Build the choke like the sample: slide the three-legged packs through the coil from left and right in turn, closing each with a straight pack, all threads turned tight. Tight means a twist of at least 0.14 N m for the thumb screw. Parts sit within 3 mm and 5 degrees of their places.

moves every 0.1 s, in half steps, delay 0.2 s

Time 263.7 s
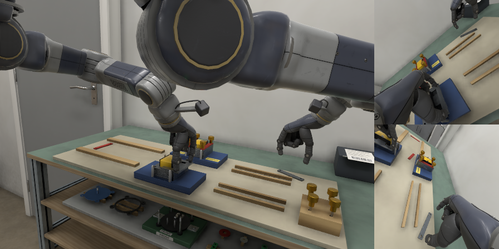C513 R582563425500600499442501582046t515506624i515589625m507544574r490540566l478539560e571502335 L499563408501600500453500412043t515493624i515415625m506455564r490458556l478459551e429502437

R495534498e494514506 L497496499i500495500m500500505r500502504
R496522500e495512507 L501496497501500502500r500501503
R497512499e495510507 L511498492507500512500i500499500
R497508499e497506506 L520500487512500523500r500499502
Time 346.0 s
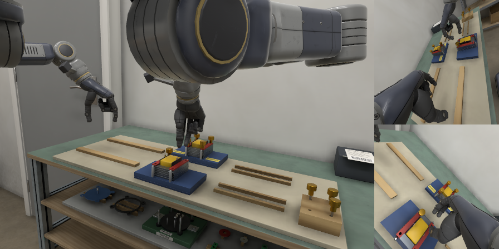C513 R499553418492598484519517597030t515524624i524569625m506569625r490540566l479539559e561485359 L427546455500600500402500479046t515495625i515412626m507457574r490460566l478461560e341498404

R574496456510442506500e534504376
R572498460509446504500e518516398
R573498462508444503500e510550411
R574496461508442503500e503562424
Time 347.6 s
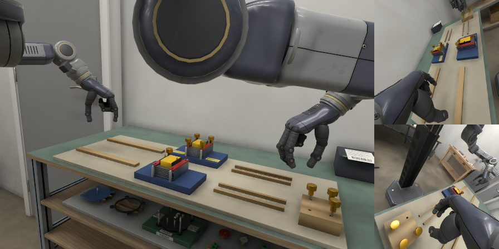C513 R568550381498600500400498495030t515524624i524569625m506569625r490540566l479539559e573500314 L428545455500600500402500479046t515495625i515412626m507457574r490460566l478461560e341498404

R513498491498488496500e501478511
R504498495499496498500
hold
R499500498
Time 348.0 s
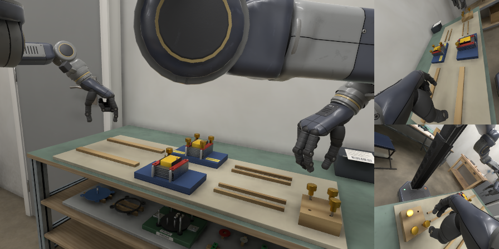C513 R574549378499600500402499479030t515524624i524569625m506569625r490540566l479539559e574494317 L428546455500600500402500479046t515495625i515412626m507457574r490460566l478461560e341498404

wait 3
R497498499
hold
R497500499
hold
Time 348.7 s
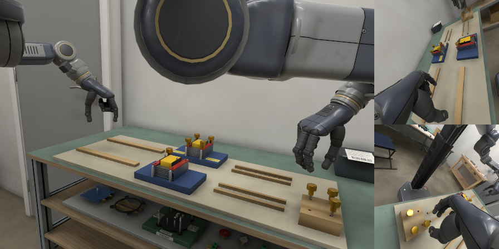C513 R573549378499600500402499479030t515524624i524569625m506569625r490540566l479539559e574494317 L428546455500600500402500479046t515495625i515412626m507457574r490460566l478461560e341498404

hold
R499504498
R499512498499500498500
R500524500497500499500
R498536501
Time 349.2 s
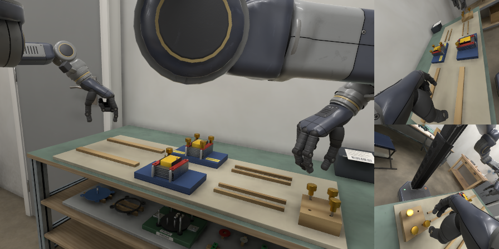C513 R573550378499600500402499479030t515524624i524569625m506569625r490540566l479539559e574495317 L428546455500600500402500479046t515495625i515412626m507457574r490460566l478461560e341498404

R498540501497500499500
R499538498
R499528498
R499516498e499502503
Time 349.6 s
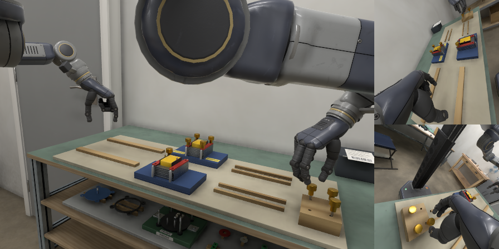C513 R573558378500600498402499479030t515524624i524569625m506569625r490540566l479539559e573498319 L428546455500600500402500479046t515495625i515412626m507457574r490460566l478461560e341498404

R499506498
hold
hold
Rt500504500i500496500m500495500
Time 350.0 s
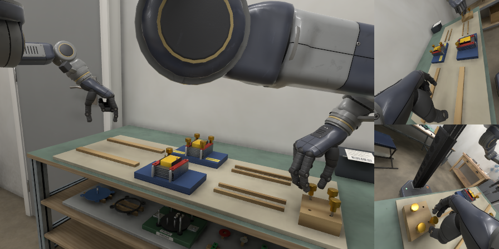C513 R573562378500600498402499479030t515524624i524569625m506569625r490540566l479539559e573500319 L428546455500600500402500479046t515495625i515412626m507457574r490460566l478461560e341498404

hold
Ri500496501m500495500
Rt500503501i500496501m500495500
Ri500495500m500495500
Rt500504500i500492499m500495500
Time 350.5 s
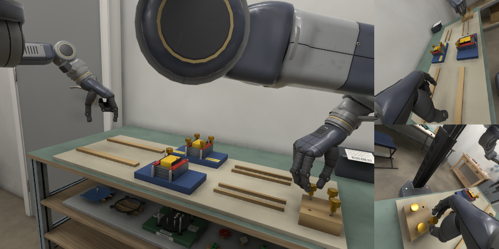C513 R573562378500600498402499479022t515528624i524565626m506564625r490540566l479539559e573500319 L428546455500600500402500479046t515495625i515412626m507457574r490460566l478461560e341498404

Rt500506500i500493500m500494500
Rt500501500i500498500m500494500
Rt501505499i499497499m500498499
Rt501514496i498494497m500495497r500501498l500501498
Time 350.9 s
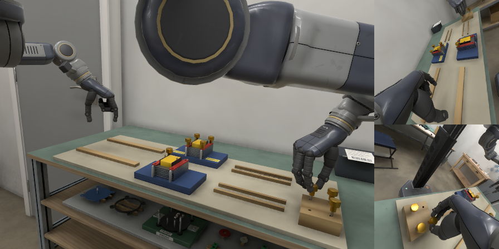C513 R573562378500600498402499479014t515530625i524559626m506558626r490540566l479539559e573500319 L427546455500600500402500479046t515495625i515412626m507457574r490460566l478461560e341498404

Rt502518494i498492497m499494496r500500497l501500497
Rr500500497l501501497
R498496496t501517495i499490497m499492497r500500497l501501497
R499492498m500492497r500500497
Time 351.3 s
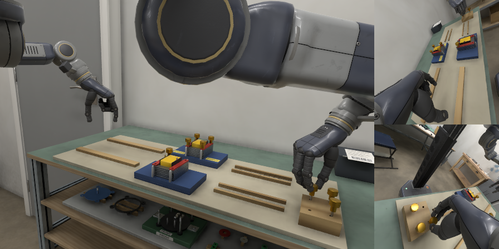C513 R573562378500600498402499479012t515532624i524559626m506557625r490540564l479539557e573500319 L428546455500600500402500479046t515495625i515412626m507457574r490460566l478461560e341498404

R499486498r500500497l500500498
R499478498t502517494i497489496r500500497l500500498
R499468498t502518494m500492496l500500498
R500458500r500501497l500501498
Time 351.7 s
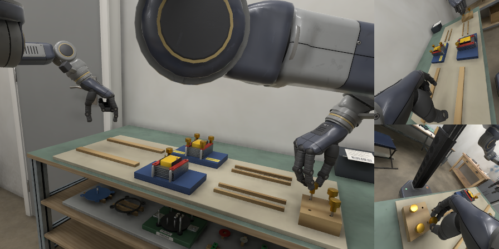C513 R573560378500600498402499479011t515532624i525558626m506557626r491540560l479540554e573499319 L428546455500600500402500479046t515495625i515412626m507457574r490460566l478461560e341498404

R500458500t502519494l500501498e503470505
R499466498e503460505
R499474498t502521493i498488496m499491496r499501499l500501499e502468504
R499482498t503522492i497487495m499490495
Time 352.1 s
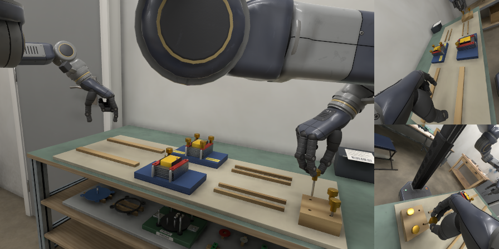C513 R573551378500600498402499479011t515532624i524559626m506557625r491541557l479541552e574495318 L428546455500600500402500479046t515495625i515412626m507457574r490460566l478461560e341498404

R499490498r499502499
hold
hold
R490500503500504500500
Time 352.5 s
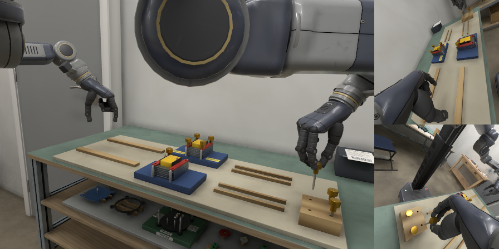C513 R573548378500600498402499479011t515532624i524559626m505557625r490543556l478542551e574490318 L428545455500600500402500479046t515495625i515412626m507457574r490460566l478461560e341498404

R478498509500510500500
R460496519500518500500
R442496528500528500500e501500493
R420496538502536499500e500502487
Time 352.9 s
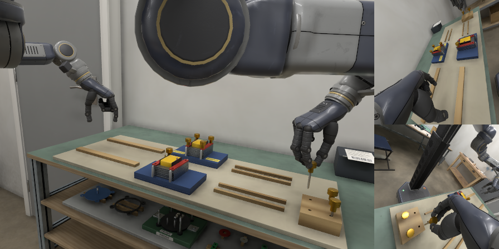C513 R570548380500600498401499485011t515532624i524559626m505557625r490543556l478542551e574491318 L428546455500600500402500479046t515495625i515412626m507457574r490460566l478461560e341498404

R406496545502544499500e500504487
R401494548502548499500e500502491
R400494551502548499500e501494502
R400494551502548499500e501490506
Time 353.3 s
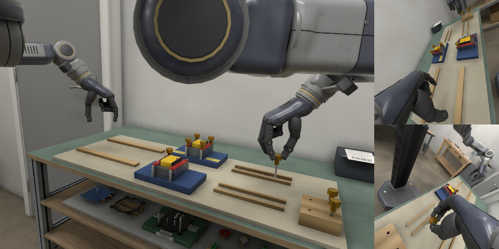C513 R552548390500600498401500514011t515532624i524559626m505557625r490543556l478542551e574491315 L428545455500600500402500479046t515495625i515412626m507457574r490460566l478461560e341498404

R400494551502548499500e500484518
R402494550504546498500e498472535
R402496550504546498500e497458545
R404496549502548499500e488440563
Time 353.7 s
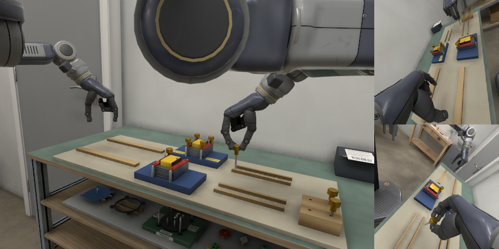C513 R530547401501600498413502549011t515532624i524559626m505557625r490543556l478542551e574489318 L427546455500600500402500479046t515495625i515412626m507457574r490460566l478461560e341498404

R405496548502546499500e481442576
R418494541504540500500e476454574
R432494534504532500500e477468564
R453496523503522501500t502522492i498486494e484486547
